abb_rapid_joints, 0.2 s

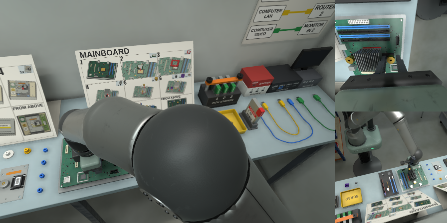R joints -53 39 -14 97 12 45 120, 440 372 52, 1 0 -100, -100 -7 -1, 28. Torso joints 503. Base. Camera 135 258 668, 60 -20 -78, -24 -97 6
MoveAbsJ [-53.5,38.8,-14.3,97.1,12.2,45.2,119.7], vmax, fine, tool0;
g_MoveTo 27.8;
Set_torso [503.1];
Set_base [0.0,0.0,0.0];

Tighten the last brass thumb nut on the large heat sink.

MoveAbsJ [-48.6,38.4,-7.7,96.8,6.8,45.3,97.8], vmax, fine, tool0;
Set_base [-0.1,0.0,0.0];
